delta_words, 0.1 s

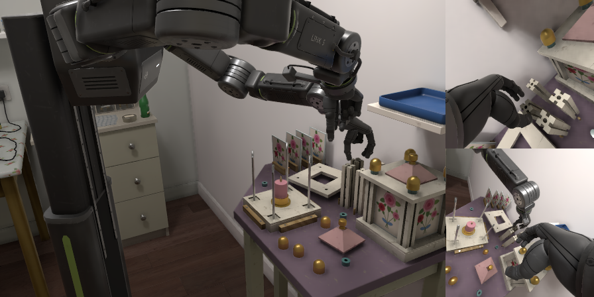R 210 275 743, 0 100 0, 48 0 88, 49, tips 12 8 104, 20 70 105, 5 70 105, -8 33 55, -18 32 50. L 329 420 940, 0 100 0, -96 0 -28, 36, tips 13 -15 105, 20 -64 106, 5 -63 105, -9 -34 56, -18 -33 50. Base. Camera 555, -2 37 93, 100 6 0

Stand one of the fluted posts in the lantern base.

R right 0t500500500i500500500m500500500r500500500l500500500 L right 1 down 21 close 1t500500499i501501500m500500500l500500500 B500500500
